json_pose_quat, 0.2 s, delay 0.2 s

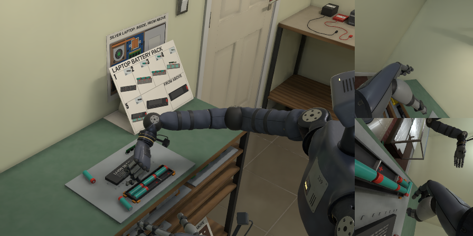R 680 -226 65, 67 31 -68, -42 91 0, 15, tips 15 26 125, 15 68 125, 6 43 74, -10 40 66, -22 39 60. L 550 204 315, 59 -79 -17, -80 -55 -23, 96, tips 15 12 123, 21 -106 124, 4 -106 125, -13 -107 122, -28 -104 102. Camera 554 959 1113, -2 -83 -55, -100 -1 7
{"right": {"position": [0.680, -0.226, 0.065], "rotation": [0.394, -0.197, 0.894, 0.084], "gripper": 0.015, "thumb": [0.015, 0.026, 0.125], "index": [0.015, 0.068, 0.125], "middle": [0.006, 0.043, 0.074], "ring": [-0.010, 0.040, 0.066], "little": [-0.022, 0.039, 0.060]}, "left": {"position": [0.550, 0.204, 0.315], "rotation": [0.220, 0.640, -0.418, 0.606], "gripper": 0.096, "thumb": [0.015, 0.012, 0.123], "index": [0.021, -0.106, 0.124], "middle": [0.004, -0.106, 0.125], "ring": [-0.013, -0.107, 0.122], "little": [-0.028, -0.104, 0.102]}}

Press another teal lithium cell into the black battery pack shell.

{"right": {"position": [0.712, -0.237, 0.069], "rotation": [0.437, -0.064, 0.897, 0.029], "thumb": [0.016, 0.026, 0.125], "index": [0.015, 0.069, 0.125], "ring": [-0.010, 0.039, 0.066], "little": [-0.021, 0.039, 0.060]}, "left": {"position": [0.550, 0.205, 0.315]}}
